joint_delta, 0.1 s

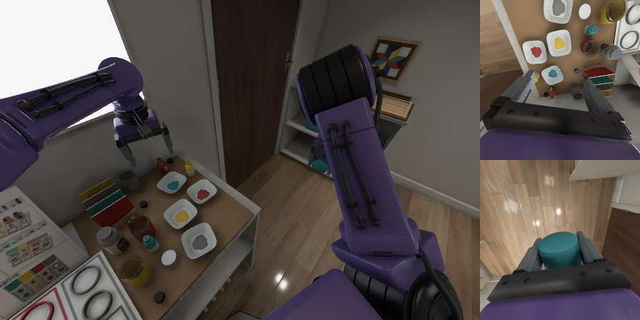R joints 134 3 -49 101 58 -60 9, 406 -536 166, 0 0 -100, 89 46 0, 64. L joints 130 -11 33 50 12 -99 63, 586 -2 317, 0 0 -100, 0 100 0, 94. Torso joints 765. Base. Camera 120 -40 684, 63 -33 -70, -47 -88 0

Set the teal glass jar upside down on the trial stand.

R503496500504500501501492 L509505501514498508498500 B500500537
